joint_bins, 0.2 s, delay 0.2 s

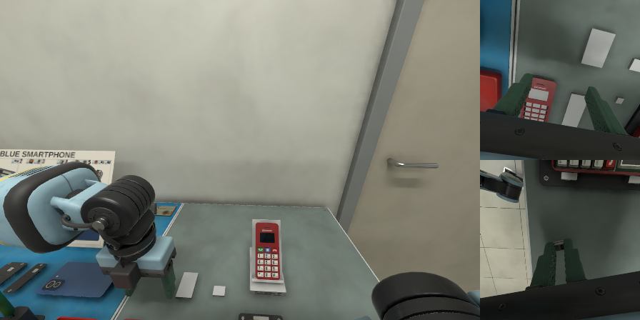R joints 137 30 -96 133 99 -83 -23, 344 -87 57, 0 0 -100, 82 57 0, 13. L joints 144 70 -101 140 -79 90 -92, 354 279 74, 0 0 -100, 33 -95 0, 72. Torso joints 301. Base. Head 22 22. Camera 232 35 438, 86 35 -38, 37 -93 0

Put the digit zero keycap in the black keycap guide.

126 120 130 126 127 127 107 23 128 128 128 128 128 128 128 167 128 128 128 128 128 128
